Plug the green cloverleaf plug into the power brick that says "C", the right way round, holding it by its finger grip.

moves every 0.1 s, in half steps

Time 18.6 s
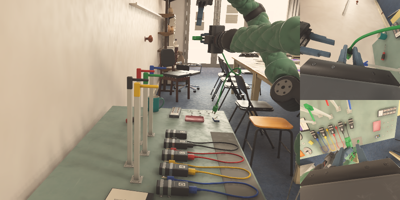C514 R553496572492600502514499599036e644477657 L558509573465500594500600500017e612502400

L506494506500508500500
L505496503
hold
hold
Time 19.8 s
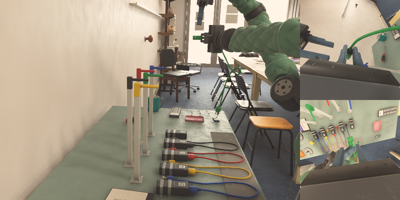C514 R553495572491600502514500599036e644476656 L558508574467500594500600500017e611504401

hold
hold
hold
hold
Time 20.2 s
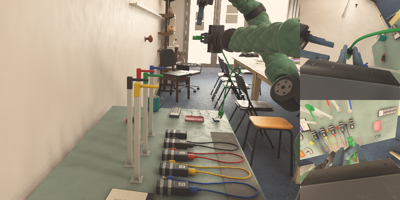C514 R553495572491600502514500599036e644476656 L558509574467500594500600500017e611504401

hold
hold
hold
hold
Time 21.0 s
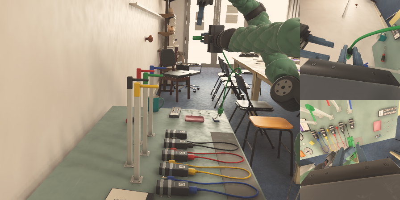C514 R553495572491600502514500599036e644476656 L558509574467500594500600500017e611504401

hold
hold
hold
hold
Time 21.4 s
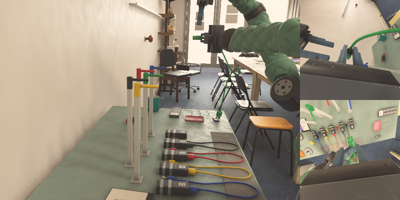C514 R553495572491600502514500599036e644476656 L558509574467500594500600500017e611504401

hold
hold
hold
hold
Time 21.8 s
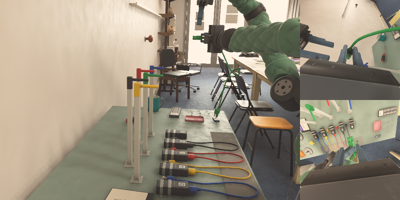C514 R553495572491600502514500599036e644476656 L558509574467500594500600500017e611504401

hold
hold
hold
hold
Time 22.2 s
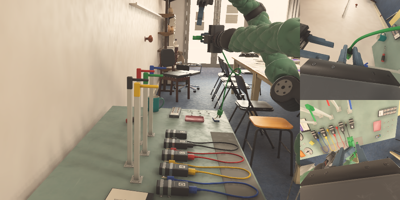C514 R553495572491600502514500599036e644476656 L558509574467500594500600500017e611504401

hold
hold
hold
hold
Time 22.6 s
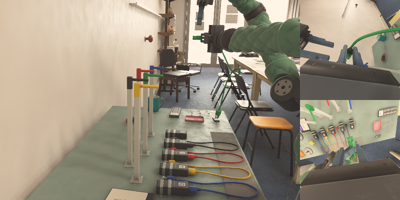C514 R553495572491600502514500599036e644476656 L558509574467500594500600500017e611504401

hold
hold
hold
hold
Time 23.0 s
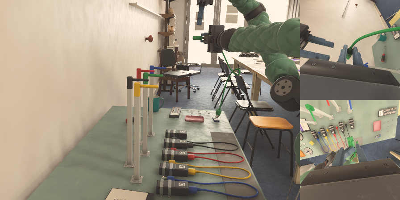C514 R553495572491600502514500599036e644476656 L558509574467500594500600500017e611504401

hold
hold
hold
hold
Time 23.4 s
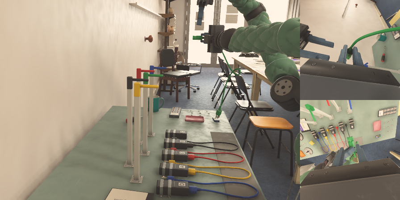C514 R553495572491600502514500599036e644476656 L558509574467500594500600500017e611504401

hold
hold
hold
R504510501498500494500
R505526503498498488500
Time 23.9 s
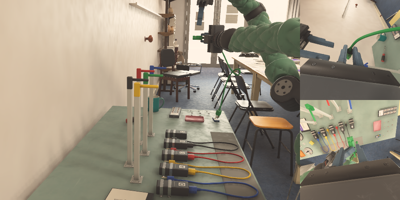C514 R553496572492600501514500599036e644476656 L558508574467500594500600500017e611504401

R504542505497498484500
R506548504498498482500
R507546502498498488500
R510538499500498494500
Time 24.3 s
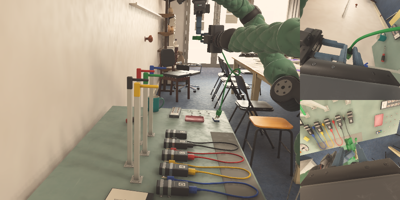C514 R554506573504600500512500599036e639480659 L558509574467500594500600500017e611504401

R510526499
R510516499
R506508500
R504502499
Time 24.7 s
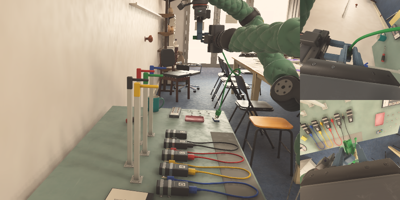C514 R555511573505600500512499599036e639482661 L558508574466500594500600500017e611504401

hold
R504498499500500500464
hold
hold
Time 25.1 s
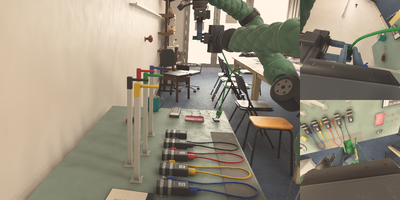C514 R555511573505600500512500599027e639482661 L558509574467500594500600500017e611504401

hold
hold
hold
hold
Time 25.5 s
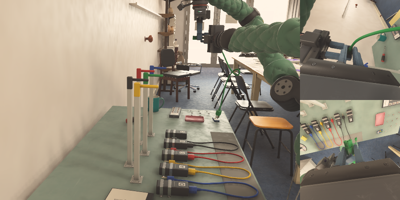C514 R555511573505600500512500599023e639482661 L558509574467500594500600500017e611504401

hold
hold
hold
hold
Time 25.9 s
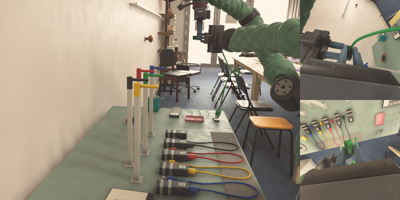C514 R555511573505600500512500599023e639482661 L558509574467500594500600500017e611504401

hold
hold
hold
hold
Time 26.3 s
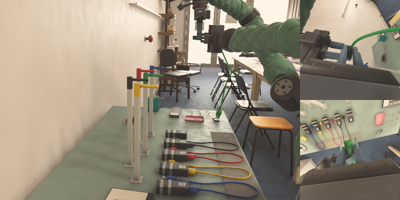C514 R555511573505600500512500599023e639482661 L558509574467500594500600500017e611504401

hold
hold
hold
hold
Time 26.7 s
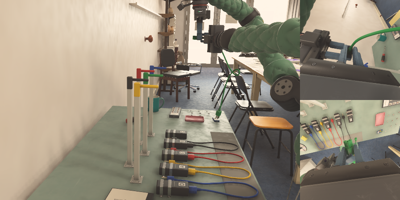C514 R555511573505600500512500599023e639482661 L558509574467500594500600500017e611504401

hold
L504496499500500500511
hold
hold
L504498499
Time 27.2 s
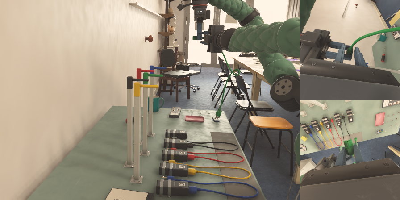C514 R555511573505600500512500599023e639482661 L558508574467500594500600500028e611504401

L507498496
L513498481
R506498504 L517496463
R512506525 L512496435
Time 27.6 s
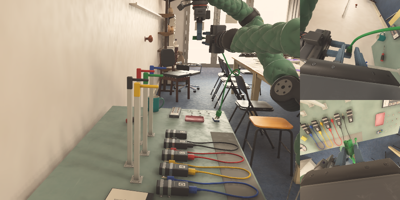C514 R555511573505600500512500599023e639482661 L560509570467500594500600500028e613504397

R519518553 L506496414
R525530578500502500500e534560548 L497498400
R531536595500502500500e550566549 L491498402
R535540602 L488498411
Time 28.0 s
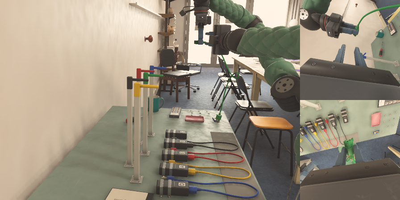C514 R559518588504600499513501599023e648494670 L559509551466500594500600501028e620508380

R532542597502502499500 L492496437498500501500
R530554591 L496498463
R525568576
R516588549
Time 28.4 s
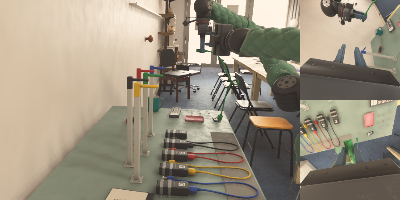C514 R565530607504600499514501599023e662509678 L558509542466500594500600500028e625510374

R507602523
R501606497
R496606482501500502500 L503496497
R494608477
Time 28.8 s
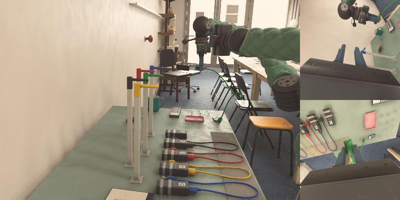C514 R565553608504600499514500599023e664515681 L557509542466500594500600500028e625510374

R494604477
R494606477e467520509
R494604477e463518508
R494608477e456516506
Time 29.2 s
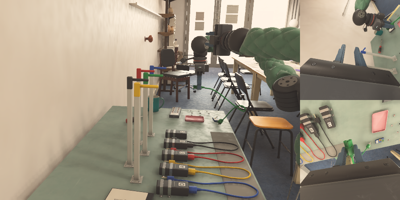C514 R563576603504600499514500599023e660519682 L558509542466500594500600500028e625510374

R494606477e451512503
R496606476e446512501
R494600477e444512502
R496584480e446514501
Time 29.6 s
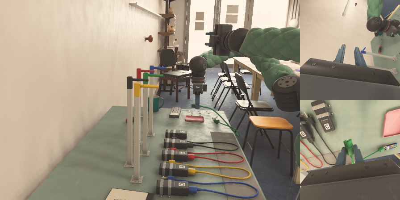C514 R561599598504600500514500599023e650521683 L557508542466500594500600500028e625510374

R498564486e454514500
R502532493 L504498501
R503508497
hold
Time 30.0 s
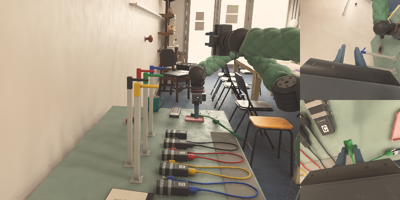C514 R561608596504600499514500599023e646523683 L558509542466500594500600500028e625510374

L504496499
hold
hold
R500496500 L502498499
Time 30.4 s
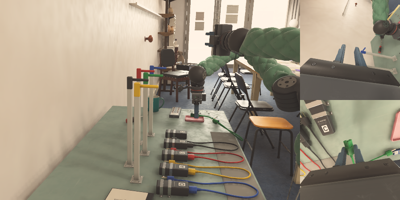C514 R561608596504600499514500599023e646523683 L557509542466500594500600500028e625510374

R500496500 L502498499
hold
hold
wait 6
R501508485
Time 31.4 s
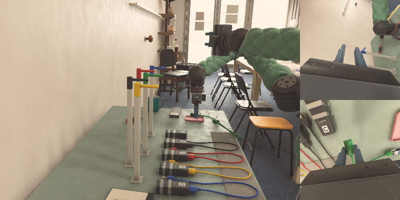C514 R560608596504600499514500599023e646523683 L557509542466500594500600500028e624510374

R501520470
R500530454
R499536446
R499540446499500498500
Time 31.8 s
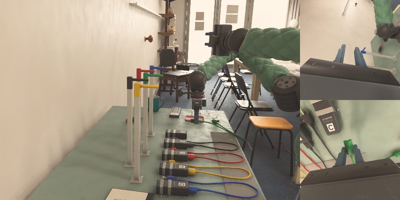C514 R560615588504600500514500599023e634526683 L557509542466500594500600500028e624510374

R500540448
R499536458 L504496501
R495532472
R493526485
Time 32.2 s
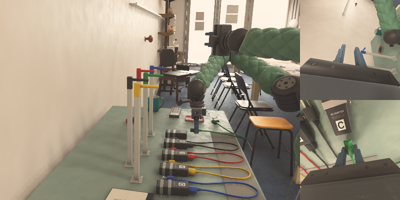C514 R559622580505600500514500599023e621531681 L557509542466500594500600500028e624510374

R493520492498502501500e475522500
R493512498
R492508502
R492504501
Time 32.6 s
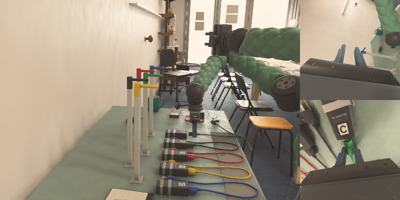C514 R557627579505600499515501599023e618534681 L557509542466500594500600500028e625510374

R492502501
R494502500
R498502501
R500500500
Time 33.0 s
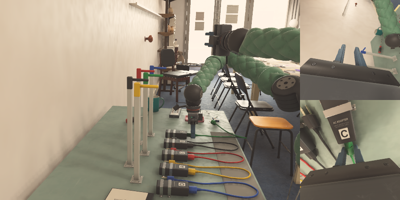C514 R555628579505600499515501599023e617534681 L557509542466500594500600500028e624510374

R500500500
R500500500
R500500500
R498498501
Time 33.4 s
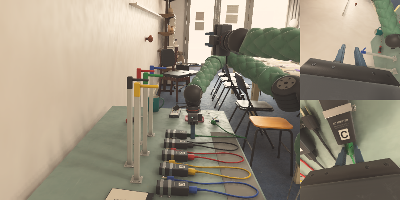C514 R555629579505600499515501599023e617534681 L557509542466500594500600500028e624510374

R496498501
R494496500
hold
R498496501
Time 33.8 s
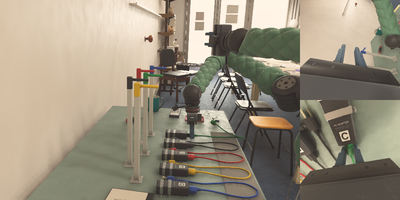C514 R554629579505600499514501599023e616535681 L557509542466500594500600500028e624510374

R498496501
hold
R498496501501500502500
hold
R492496501501500504500
R486496502
R480496502500500506500
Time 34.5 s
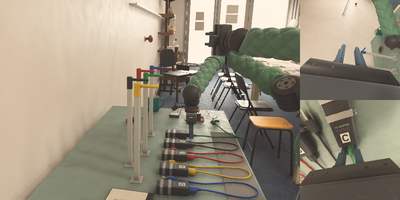C514 R553629579505600499514500599023e616535681 L557509542466500594500600500028e624510374

R480494502500500506500
R478494503
R474494504
R476494504501500508500
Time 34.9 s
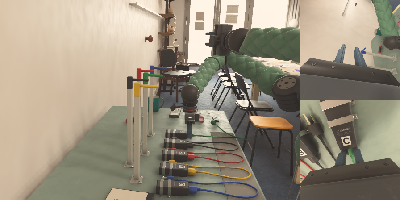C514 R551629579504600499514500599023e615536681 L558508542466500594500600500028e624510374

hold
hold
R484496503502502506500
R492496501501502504500
R500496500501500502500
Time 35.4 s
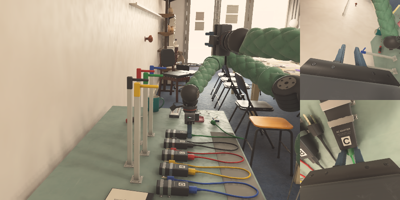C514 R551629579504600499514501599023e615535680 L557509542466500594500600500028e624510374

R506496498500500500500
R510496499
hold
hold
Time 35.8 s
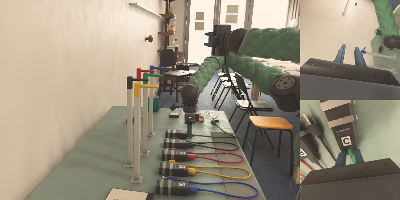C514 R551629579504600499514501599023e615535681 L557509542466500594500600500028e624510374

hold
L506496498
hold
hold
R506496498499500498511
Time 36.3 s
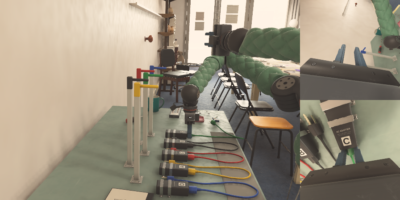C514 R551629579504600499514501599023e615535681 L557509542466500594500600500028e625510374

R502496499500500500519
hold
hold
L502498499
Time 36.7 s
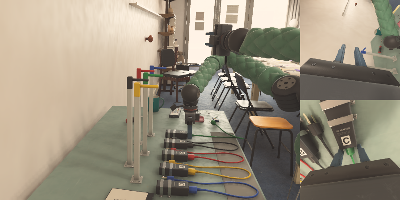C514 R551628580504600499514501599042e615535681 L557509542466500594500600500028e625510374

hold
hold
R504494501
R504480501
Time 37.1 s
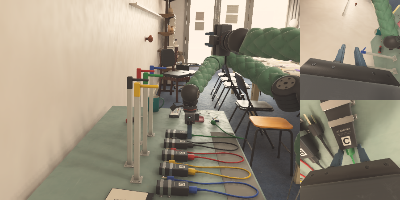C514 R551628580504600499514501599042e615535681 L557509542466500594500600500028e625510374

R504462501
R508438499e514500504
R510420497e516502505
R516408497e521498506
